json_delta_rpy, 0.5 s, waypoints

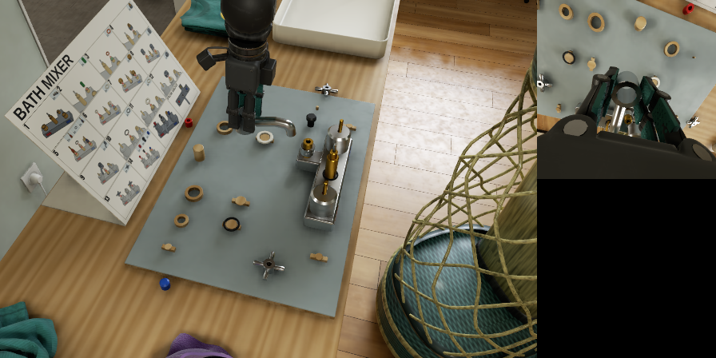R 694 -189 172, 5 -2 -100, -52 -85 -1, 35. Camera 845 462 797, -18 -60 -78, -96 29 0

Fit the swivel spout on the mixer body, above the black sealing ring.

{"arm": {"position": {"x": -134.4, "y": 84.0, "z": 20.7}, "rotation": {"roll": 1.0, "pitch": 2.7, "yaw": 0.0}, "grip": 0.23}}
